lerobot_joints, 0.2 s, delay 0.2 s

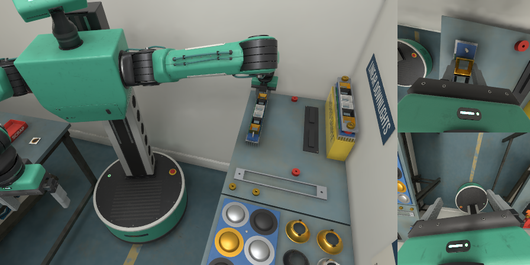R joints 109 11 -90 82 -72 96 -108, 577 36 1114, 0 0 -100, 0 -100 0, 110. L joints 125 58 90 108 -99 -47 -3, -86 723 850, -16 7 -99, 34 94 1, 39. Torso joints 585. Base. Camera 880 430 1633, -69 -2 -72, 3 100 -6
{"right_j1.pos": 109.4, "right_j2.pos": 10.9, "right_j3.pos": -89.7, "right_j4.pos": 82.2, "right_j5.pos": -71.6, "right_j6.pos": 96.4, "right_j7.pos": -107.6, "right_grip.pos": 100, "left_j1.pos": 124.9, "left_j2.pos": 57.7, "left_j3.pos": 90.3, "left_j4.pos": 107.7, "left_j5.pos": -98.8, "left_j6.pos": -46.6, "left_j7.pos": -2.9, "left_grip.pos": 35, "t1.pos": 584.5, "forward.pos": 0.0, "left.pos": 0.0, "turn_left.pos": 0.0}

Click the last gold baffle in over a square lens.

{"right_j1.pos": 109.6, "right_j2.pos": 11.0, "right_j3.pos": -89.6, "right_j4.pos": 82.1, "right_j5.pos": -71.5, "right_j6.pos": 96.6, "right_j7.pos": -107.7, "right_grip.pos": 100, "left_j1.pos": 124.7, "left_j2.pos": 57.4, "left_j3.pos": 90.1, "left_j4.pos": 108.1, "left_j5.pos": -99.1, "left_j6.pos": -47.0, "left_j7.pos": -2.9, "left_grip.pos": 45, "t1.pos": 583.2, "forward.pos": 0.0, "left.pos": 0.0, "turn_left.pos": 0.0}
